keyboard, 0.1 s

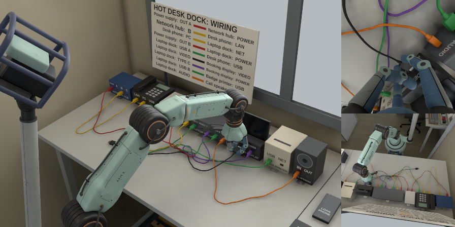R 172 1134 1313, 2 100 7, 63 -7 78, 25, tips 0 28 102, 16 7 149, -15 6 149. Base. Camera 1179, -4 58 81, 100 7 0

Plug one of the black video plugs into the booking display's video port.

> d1 x15
